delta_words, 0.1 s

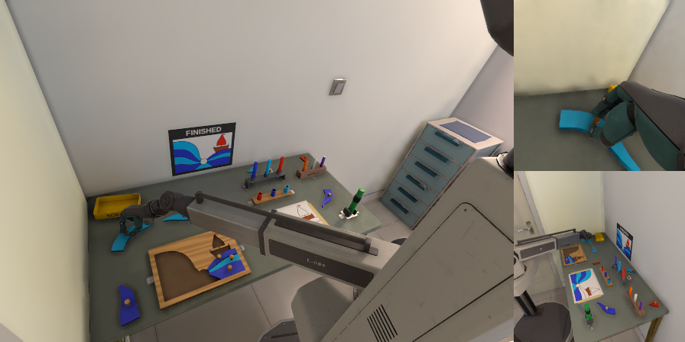R -370 816 586, -32 91 -27, -90 -22 37, 17, tips 15 30 122, 24 60 122, 6 64 123, -9 31 78, -18 32 70. Base. Camera 851, 9 62 78, 99 -14 0

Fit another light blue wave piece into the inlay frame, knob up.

R left 1 down 6 away 1 tipaway 0 close 8t500505500i500497499m500495500r500500499l500501501 B500500500
